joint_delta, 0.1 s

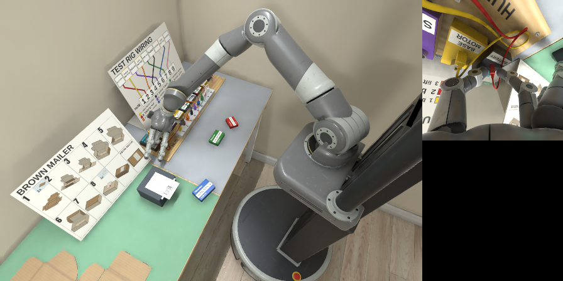R joints 16 63 42 94 -45 18 -105, 701 264 858, 27 45 -85, -77 64 9, 17, tips 0 -22 176, 30 124 157, 0 19 178, -30 124 158. Torso joints 814. Base. Camera 64 595 1777, 37 -44 -82, -76 -65 0

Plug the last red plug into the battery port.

R509475510515505516502501t500500500i500499501m500500500r500501500 B500500500
